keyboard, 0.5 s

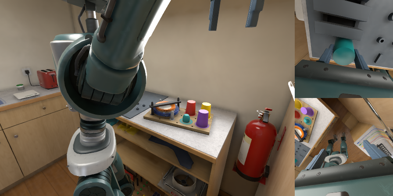R 204 -34 401, 0 100 0, 28 0 -96, 110. L -363 426 1173, 1 100 1, 76 -1 -65, 57. Base. Camera 1341, -1 37 93, 100 2 0

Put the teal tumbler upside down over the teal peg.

L> r39 s1 x4
